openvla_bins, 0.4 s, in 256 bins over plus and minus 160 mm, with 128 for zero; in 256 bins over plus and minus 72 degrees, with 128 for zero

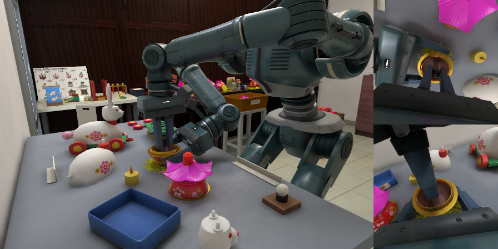R -60 82 632, -84 49 -24, -39 -24 89, 84. L -57 45 621, 4 97 25, -85 17 -50, 18. Base. Camera 262, -3 -97 -26

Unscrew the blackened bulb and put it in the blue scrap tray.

128 128 128 128 128 128 171 128 126 128 127 76 114 1 128 128 128
